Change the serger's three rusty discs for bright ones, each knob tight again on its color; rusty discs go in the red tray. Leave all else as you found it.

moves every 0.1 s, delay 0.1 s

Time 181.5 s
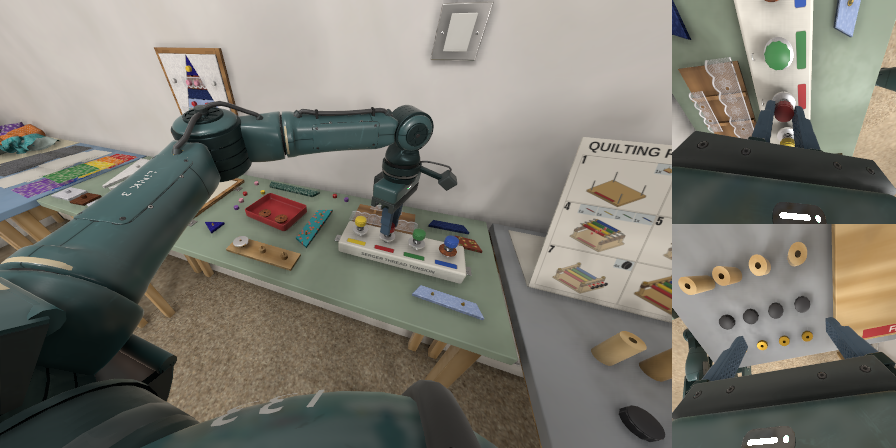C540 R636573255499600500594501465110e620514182 L531586349499600500429500430026e458532331 E521540

L500500500500557500500
L500500500500557500500e499502500
L500500500500556500500
L500500500500556500500
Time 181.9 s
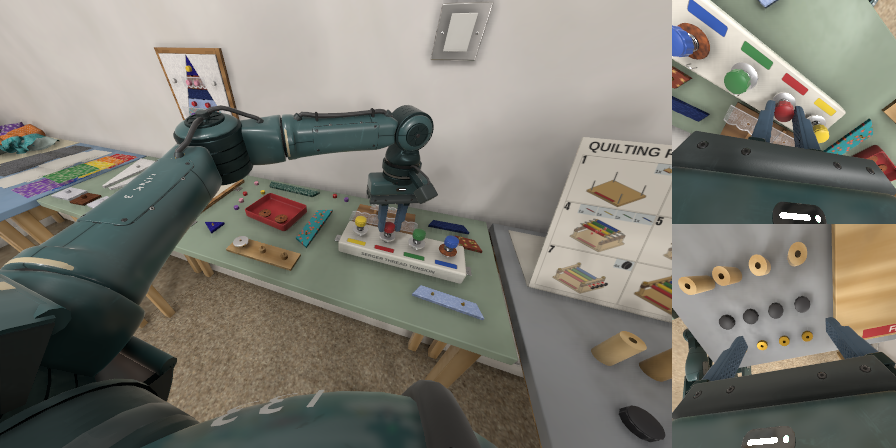C540 R636573255499600500594501465110e620514182 L531586349499600500400499506026e458534332 E521540

L500500500500557499500e500502501
L500500500500557499500
L500500500500553500500
L500500500500533500500
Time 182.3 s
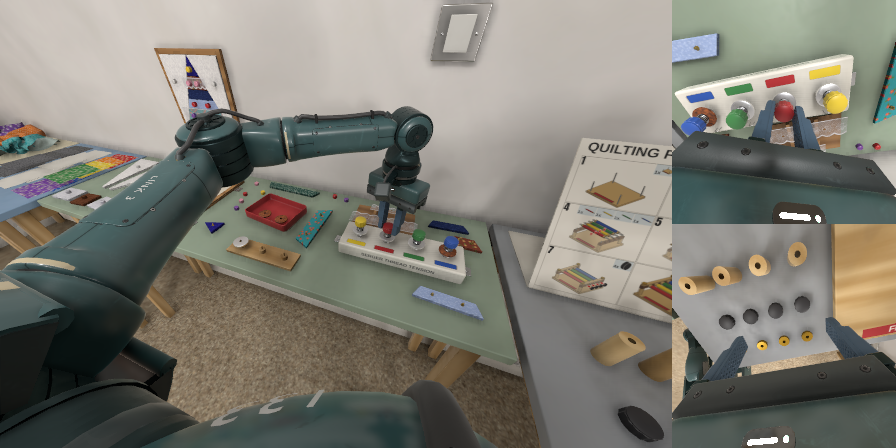C540 R637573255499600500594501465110e620514182 L531587349499600501437499578026e458535332 E521540

L500500500500512500500
hold
hold
L500500500500477500510e498496499
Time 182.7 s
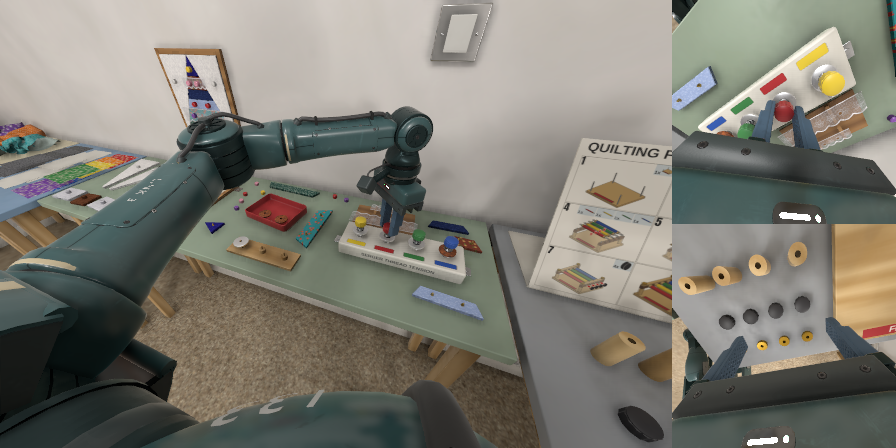C540 R636573255499600500594501465110e620514182 L531587349499600501463499593026e458536332 E521540

L500500500500454500508
L500499500500444500500
L500499500500443499500e499496500
L500500500500443500500
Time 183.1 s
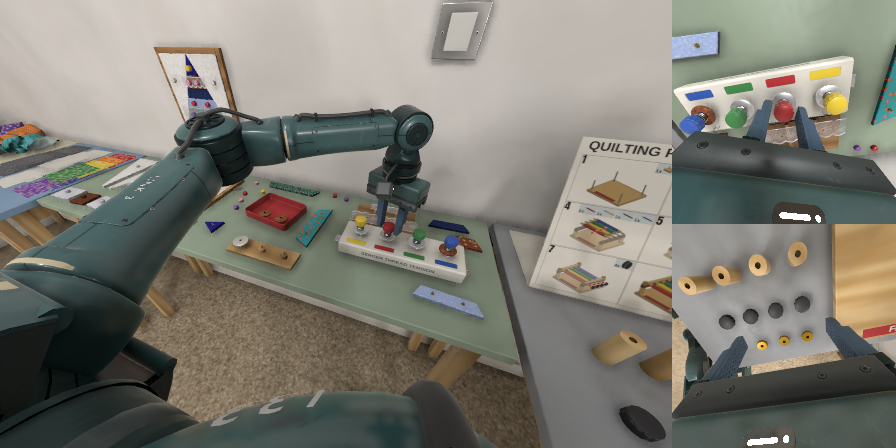C540 R636573255499600500594501465110e620514182 L531586349499600501421499561034e458535332 E521540

L500500500500444500500
L500501500500444500500e499495499
L500500500500444500500
L500499500500443500500
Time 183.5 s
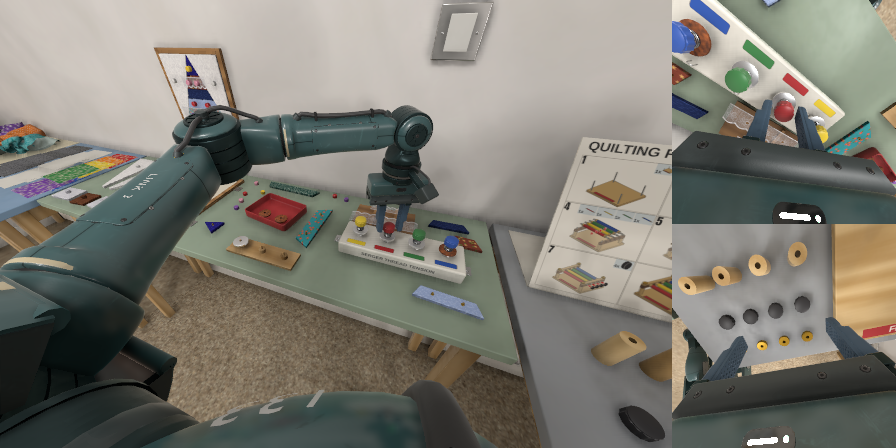C540 R636573255499600500594501465110e620514182 L531586349500600501402500482034e458533332 E521540

L500500500499444500500
L500500500499443500500e499495499
L500500500500444500500
L500500500500444500500
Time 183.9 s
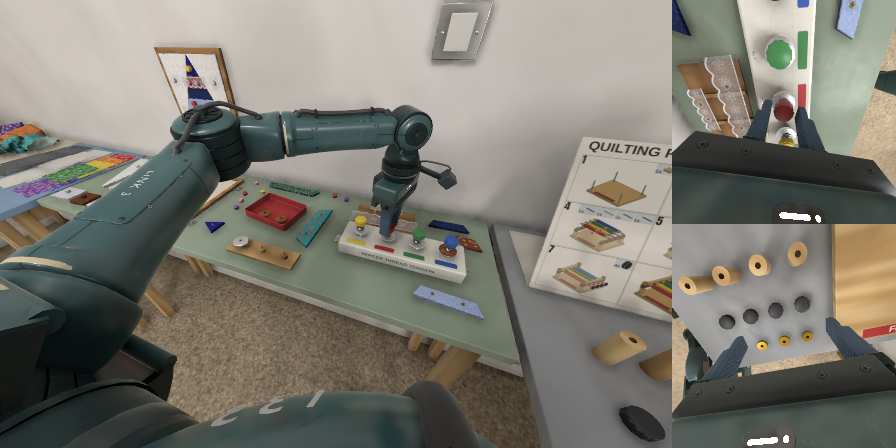C540 R636573255499600500594501465110e620514182 L531586349500600500448500415034e458532331 E521540

L500500500500443500500e499495499
L500500500500443500500
L501500500500444500500
L500501500499444500500e501496499
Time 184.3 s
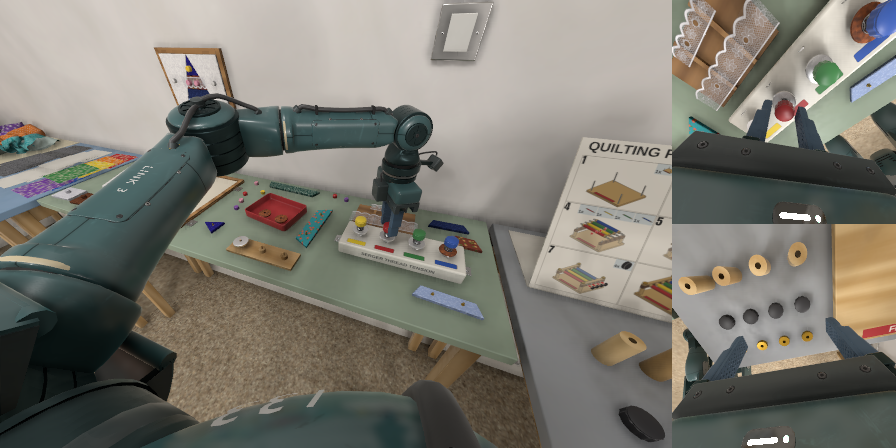C540 R637573255499600500594501465110e620514182 L531586349500600501527501404034e458530331 E521540

L500500500499444500500
L500499500500443500500
L500500500500444500500e501494499
L500500500500444500500
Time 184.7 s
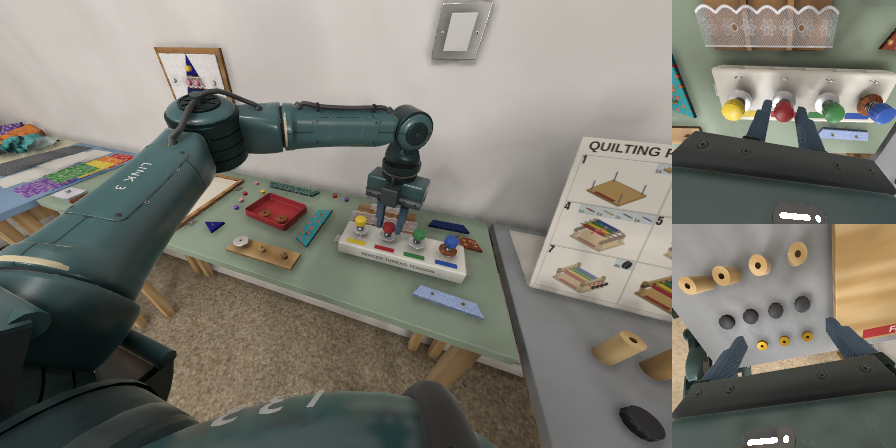C540 R636573255499600500594501465110e620514182 L531586349500600500590500456034e458528331 E521540

L500500500500444500500
L500500500500444500500e500493498
L500500500500444500500
L500500500500444500500
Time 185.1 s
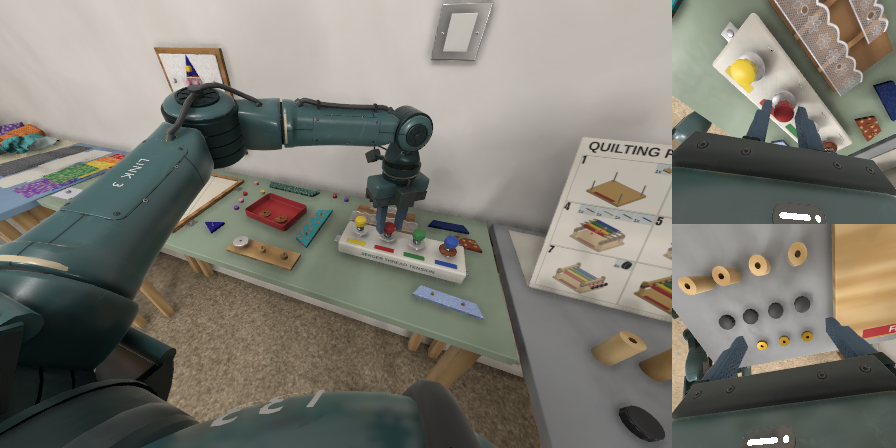C540 R637573255499600500594501465110e620514182 L531586349500600501593500537034e458526330 E521540

L500500500500444500500e501493498
L500500500500443500500
L500499499500448500500e501491497
L500500500500467500500
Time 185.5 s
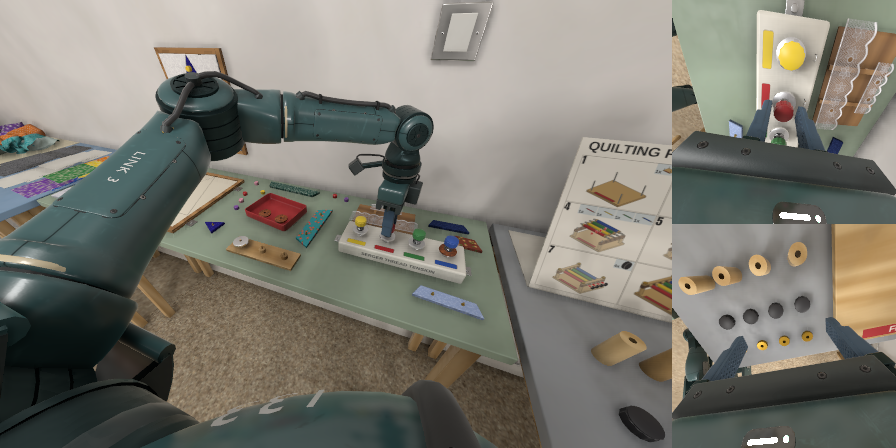C540 R637573255499600500594501465110e620514182 L531586349500600501535499594034e459523329 E521540

L500500500
hold
hold
L500500500500523500482
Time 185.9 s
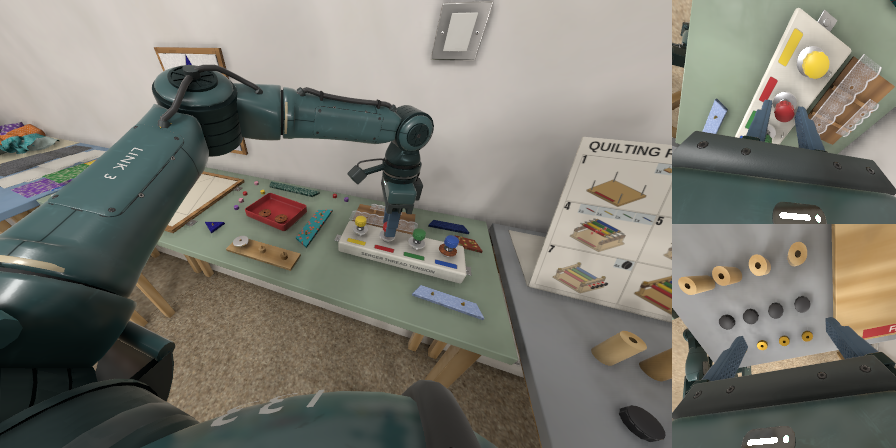C540 R636573255499600500594501465110e620514182 L531586349500600501507499600034e459521329 E521540

L500500500500546500500
L500500501500556500500e499506502
L500500500500557500500
L500500500500556500500
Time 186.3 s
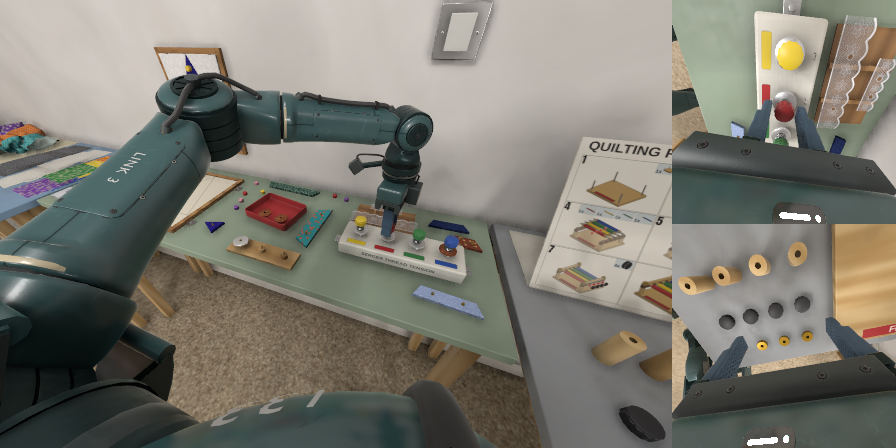C540 R637573255499600500594501465110e620514182 L531586349500600501557499582034e459524330 E521540

L500500500500556500500e499507502
L500500500500556500500
L500500500500557500500e500504501
L500500500500556500500
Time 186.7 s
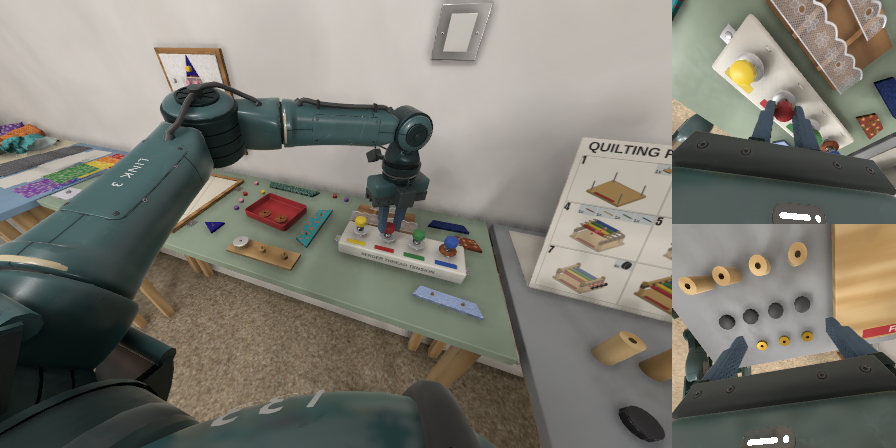C540 R637573255499600500594501465110e620514182 L531586349500600501599500513025e458527330 E521540

L500500500500557500500
L500500500500556500500e499505501
L500500500500556500500
L500500500500556500500
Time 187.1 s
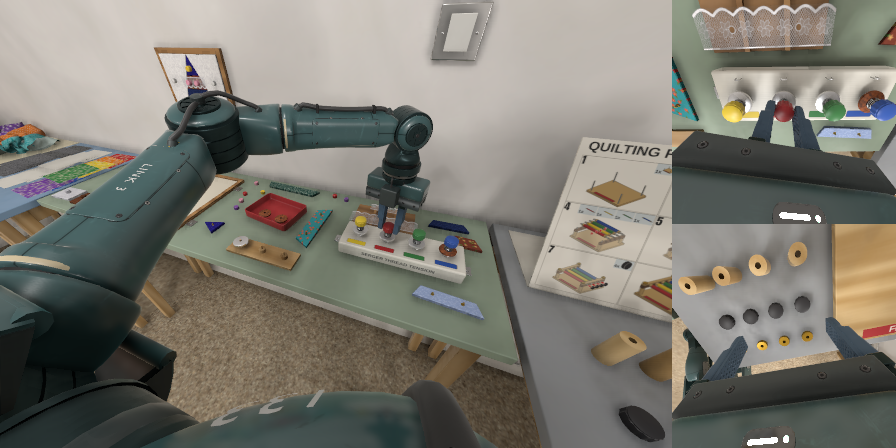C540 R636573255499600500594501465110e620514182 L531586349500600500576500435025e458529331 E521540

L500500500500556500500e499502500
L500500500501557500500
L500500500501557500500
L500500500500557500500
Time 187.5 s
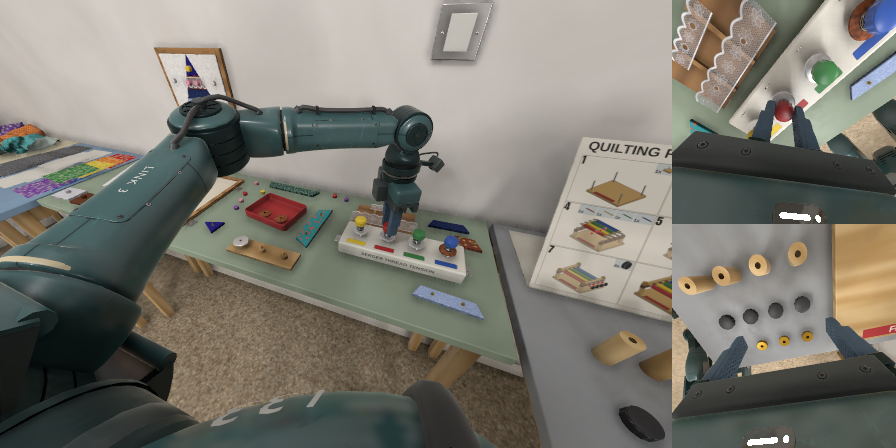C540 R636573255499600500594501465110e620514182 L531586349499600500504500400025e458531331 E521540

L500500500500557500500e499501500
L500500500500556499500
L500500500500554499500
L500500500500541500500
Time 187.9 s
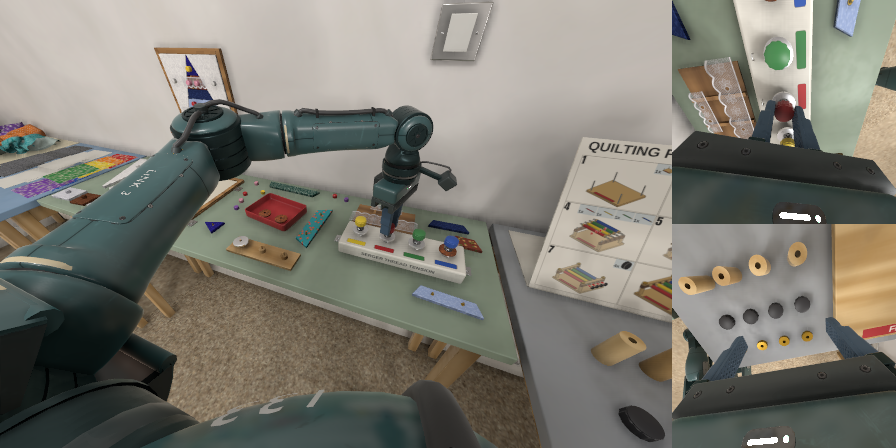C540 R636573255499600500594501465110e620514182 L531586349499600500428500430025e458532332 E521540

L500500500501528500500
L500500500501521500500
L500500500500519500500e500499500
L500500500500518500500
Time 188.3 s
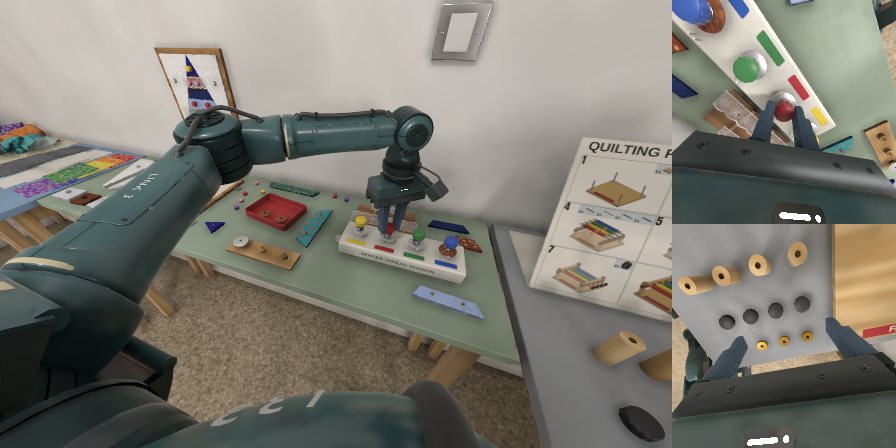C540 R636573255499600500594501465110e620514182 L531586349499600501404500471025e458534332 E521540

L500500500500521500500
L500500500500534500500
L500500500500545500500e500502500
L500500500500487500500
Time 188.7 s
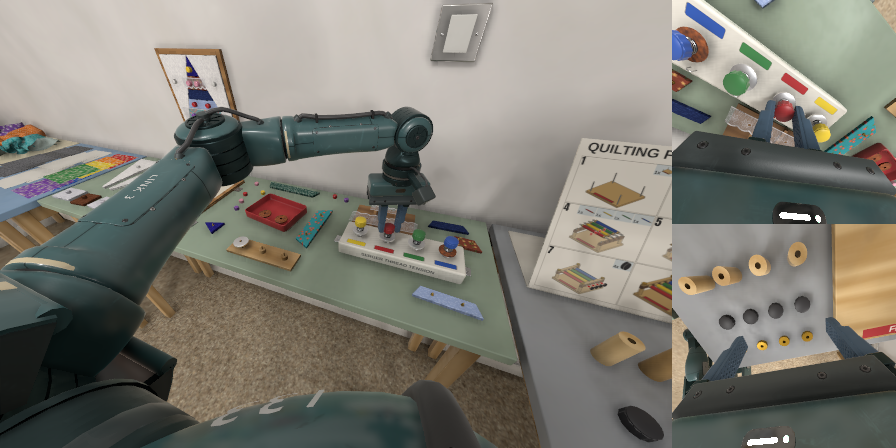C540 R636573255499600500594501465110e620514182 L531587349499600501400499507025e458535332 E521540

hold
hold
hold
hold
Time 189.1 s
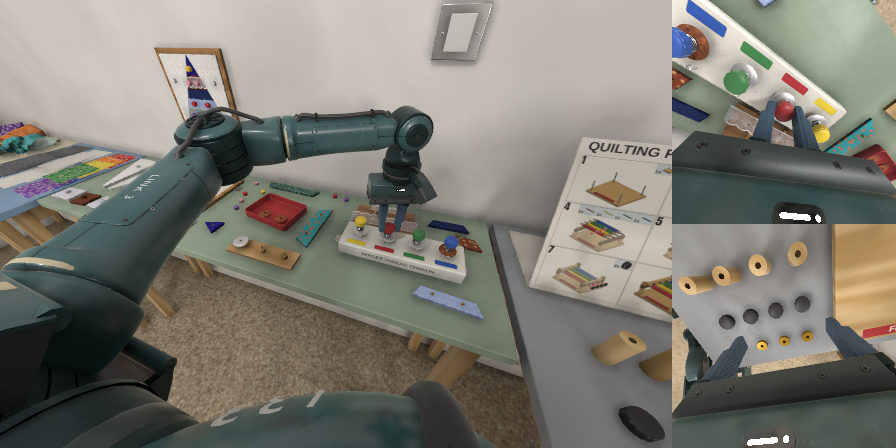C540 R636573255499600500594501465110e620514182 L531586349499600501400499497024e458535332 E521540

L500500500500506500500
L500500500500513500500
L500500500500511500500
hold
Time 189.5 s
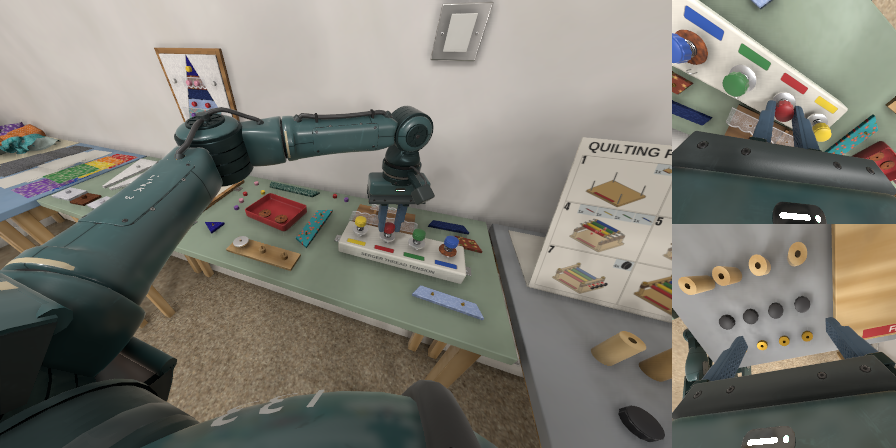C540 R636573255499600500594501465110e620514182 L531586349499600501400499504024e458535332 E521540

hold
L500500500500502500510
hold
hold
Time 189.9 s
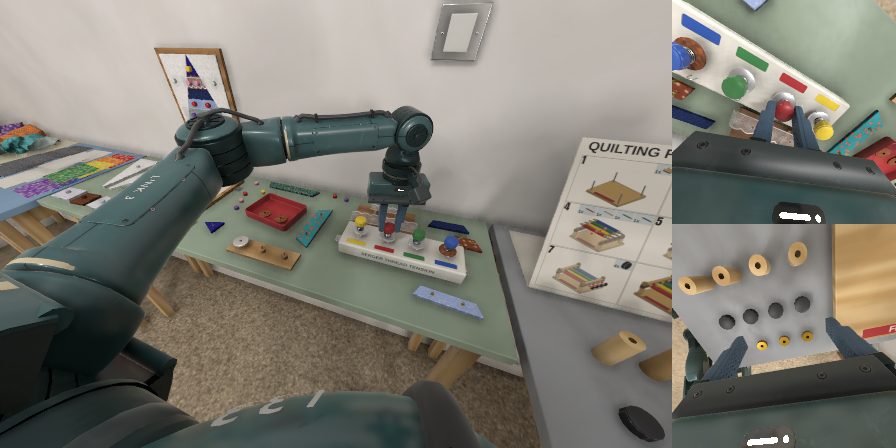C540 R636573255499600500594501465110e620514182 L531586349499600501400499508027e458535332 E521540

hold
L500500500500502500500
L500497500500508500500
L500494500500516500500
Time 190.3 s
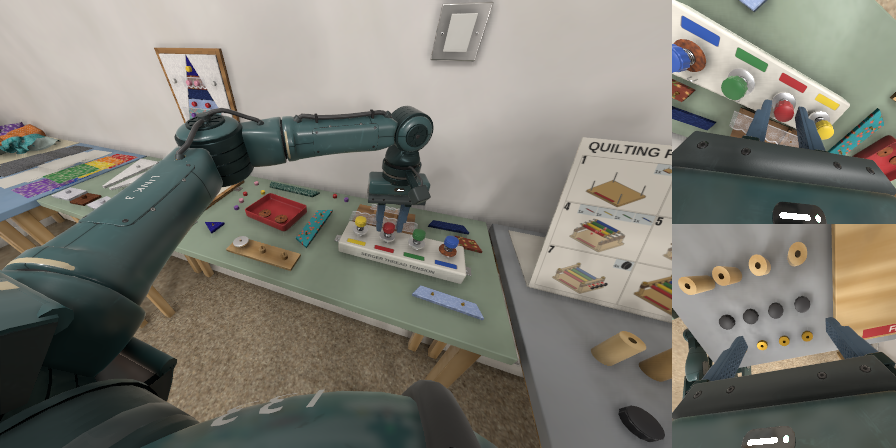C540 R636573255499600500594501465110e620514182 L531586349499600501400499510034e458535332 E521540

L500489500500519500500
L502487499500520500500e503492499
L513489495500520500500e511491497
L525494491500520500500
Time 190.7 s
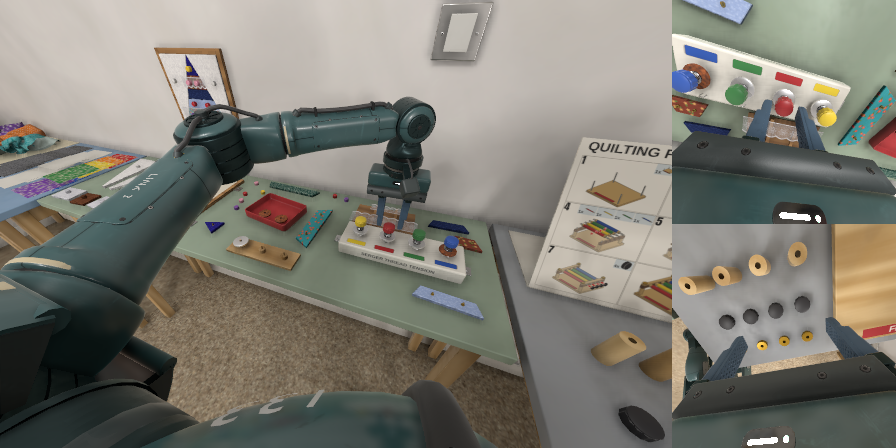C540 R637573255499600500594501465110e620514182 L531583349499600501406499535034e458533332 E521540

L534497488500520500500
L539498486500520500500
L541500485500519500500
L541501485500519500500
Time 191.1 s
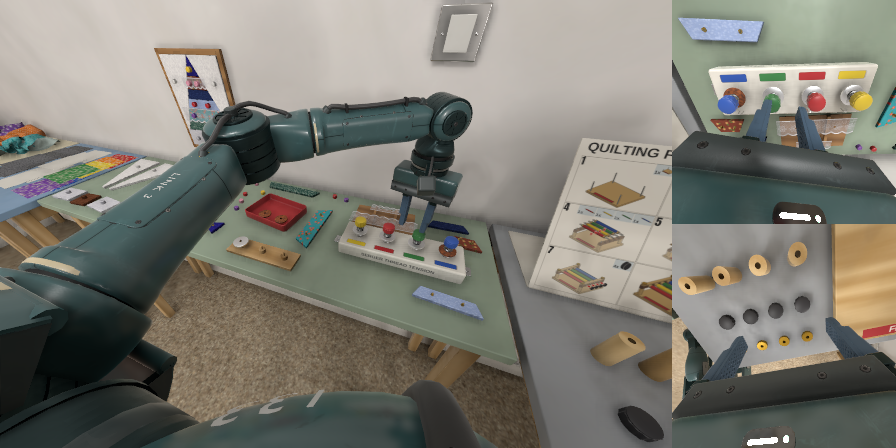C540 R636573255499600500594501465110e620514182 L545581344499600501421499561034e471533329 E521540

L537502486500519500500
L531504488500520499500
L518510494500520499500e516502491
L506514498500518499500e505505499
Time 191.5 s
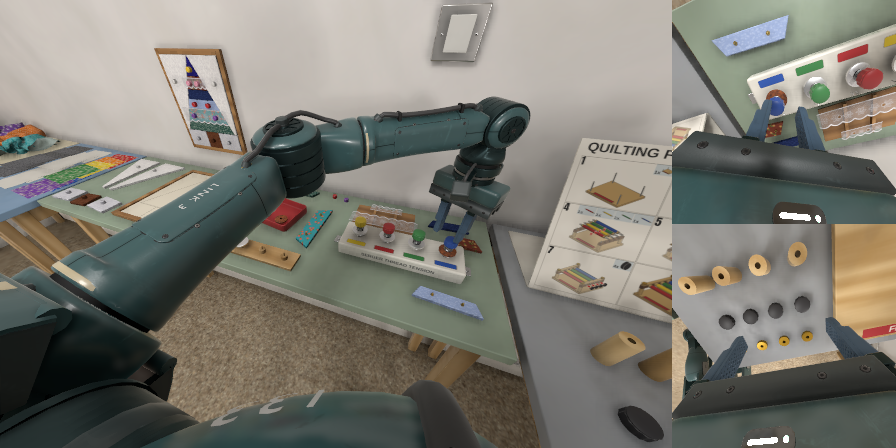C540 R636573255499600500594501465110e620514182 L560582338499600500442499581034e487534322 E521540

L500512501500511500500e499505501
L500508500
L500504500
hold
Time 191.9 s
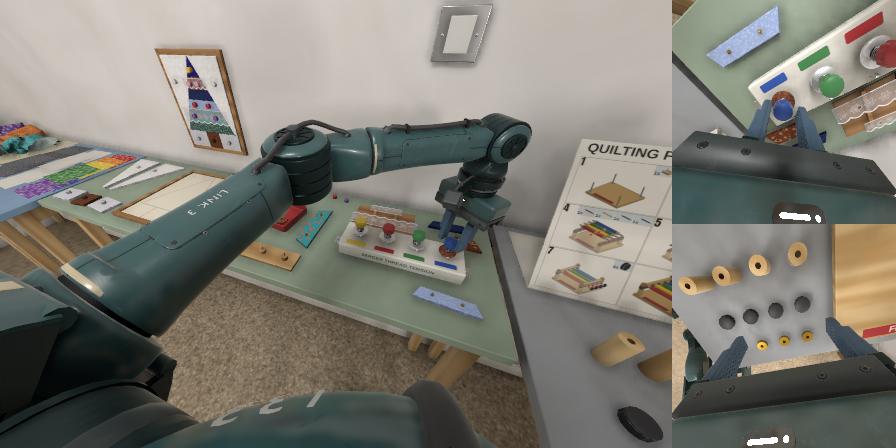C540 R636574255499600500594501465110e620514182 L562587337499600500457499590034e489536322 E521540

L499500500500500500481
hold
L500500500
hold
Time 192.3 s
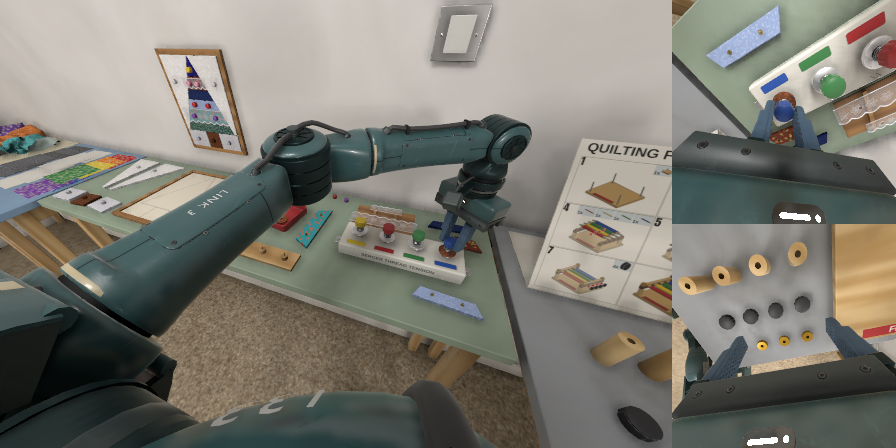C540 R636573255499600500594501465110e620514182 L562587337499600500457500590026e489536322 E521540

hold
hold
L500500501501477500500
L500500501501454500500
L500500501500445500500
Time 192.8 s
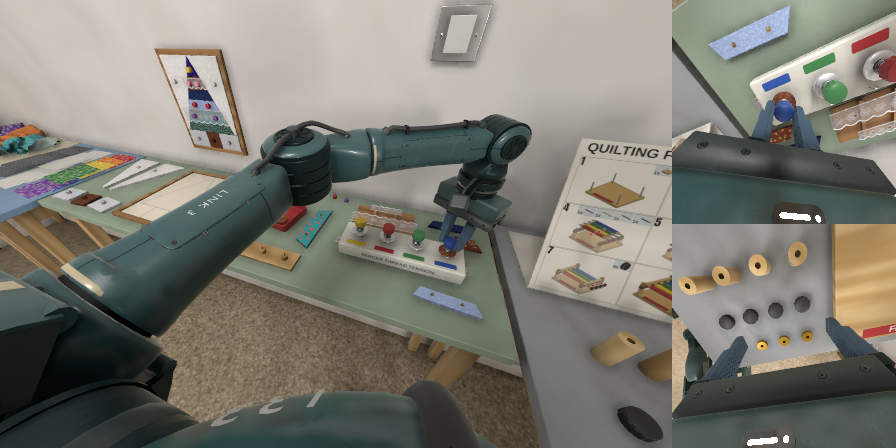C540 R636573255499600500594501465110e620514182 L562587337499600500438499579026e489536322 E521540

L500500501500444500500e500498500
L500500501500444500500
L500500501500445500500e500497500
L500500501500444500500
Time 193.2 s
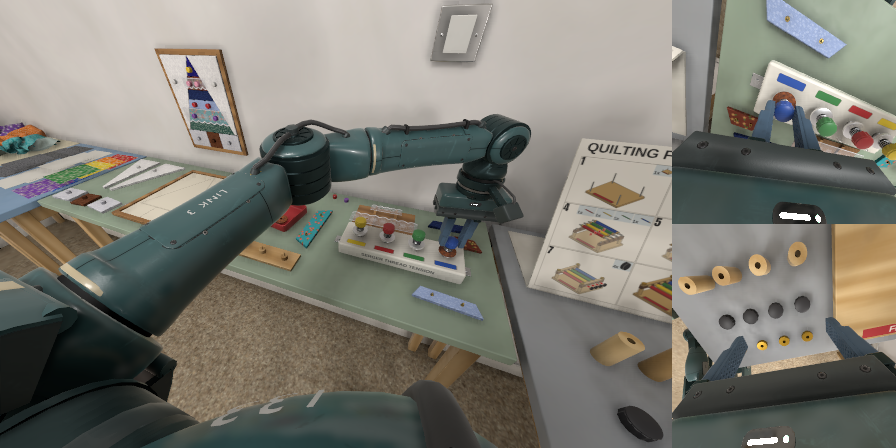C540 R636573255499600500594501465110e620514182 L562587337500600500400500509026e489536322 E521540

L500500501500444501500e500495498
L500500501500444501500
L500500501500444501500
L500500501500444501500
